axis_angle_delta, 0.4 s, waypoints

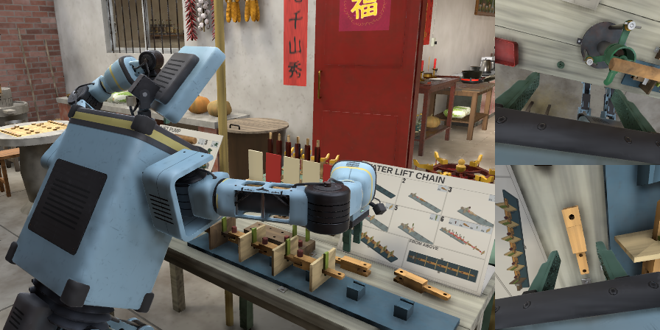R 466 -493 71, -1 0 -100, -100 -2 1, 55. L 389 270 368, 0 0 -100, 0 -100 0, 110. Base. Camera -585 -997 648, 73 62 -29, 64 -76 -2

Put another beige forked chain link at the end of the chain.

right position: 0.0 -0.1 -6.3; rotation: -0.14 -0.39 -0.91 1.2
left position: 0.0 0.0 0.0
base: 0.0 0.0 0.0
